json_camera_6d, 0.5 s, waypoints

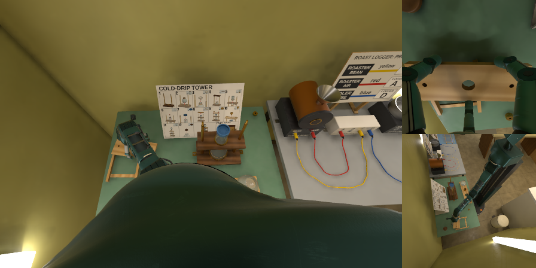R -338 53 909, 0 47 88, 79 54 -28, 111, tips 0 -62 154, 50 29 153, -62 36 152. Base. Camera 1610, 0 -47 -88
{"arm": {"position": [-0.338, 0.053, 0.909], "rotation": [0.608, -0.701, 0.372, 0.794, 0.538, -0.284], "gripper": 0.111, "thumb": [0.000, -0.062, 0.154], "index": [0.050, 0.029, 0.153], "middle": [-0.062, 0.036, 0.152]}, "base": [0.000, 0.000, 0.000]}

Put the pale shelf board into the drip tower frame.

{"arm": {"position": [-0.337, 0.055, 0.903], "rotation": [0.608, -0.703, 0.369, 0.794, 0.541, -0.279], "gripper": 0.096, "thumb": [0.000, -0.055, 0.154], "index": [0.036, 0.021, 0.153], "middle": [-0.036, 0.021, 0.153]}, "base": [-0.123, 0.004, -0.059]}
